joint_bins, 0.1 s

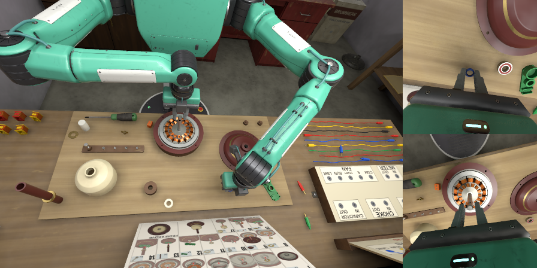R joints 93 20 -89 112 -88 91 -87, 467 3 152, 1 0 -100, 1 100 0, 25. L joints 92 30 -106 76 95 -75 47, 700 189 40, 1 0 -100, -2 100 0, 21. Torso joints 576. Base. Camera 848 -26 694, -49 16 -86, 6 99 15

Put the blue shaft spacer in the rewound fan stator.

130 134 131 131 132 131 125 57 132 129 130 139 128 125 138 36 128 128 128 128
